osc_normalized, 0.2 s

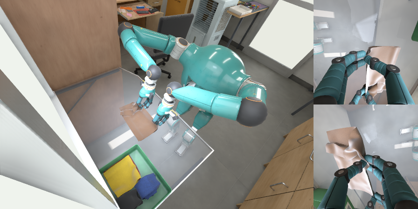R 443 -149 879, 23 -2 -97, -94 24 -23, 0, tips 0 -5 146, 12 5 147, -12 4 147. L 452 -13 880, 24 -2 -97, 97 -8 24, 0, tips 0 5 142, 12 -8 145, -12 -7 145. Base. Camera 814 227 1574, -50 -38 -78, -71 69 12

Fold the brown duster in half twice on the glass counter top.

[-0.085, 0.006, -0.053, -0.001, -0.026, 0.000, 1.00, 0.000, 0.000, 0.000, 0.000, 0.000, 0.000, 0.000, 0.000, 0.000, -0.084, 0.010, -0.055, -0.003, -0.026, 0.002, 1.00, 0.000, 0.000, 0.000, 0.000, 0.000, 0.000, 0.000, 0.000, 0.000, 0.000, 0.000, 0.000]
